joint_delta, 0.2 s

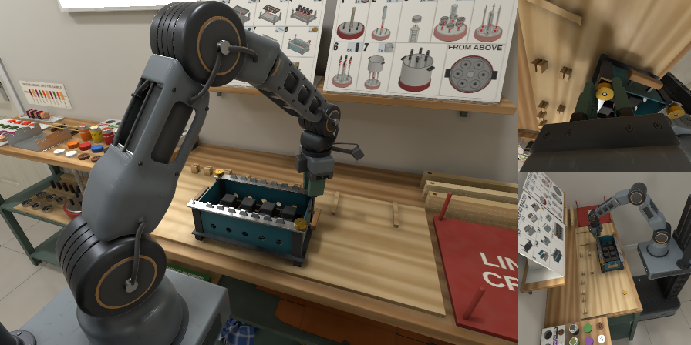R joints 25 29 99 0 52 32, 489 -199 146, 0 0 -100, -84 -55 0, 27. Torso joints 534. Base. Camera -120 -298 560, 79 32 -52, 36 -93 -3

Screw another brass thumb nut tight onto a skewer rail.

R499499502500499623490
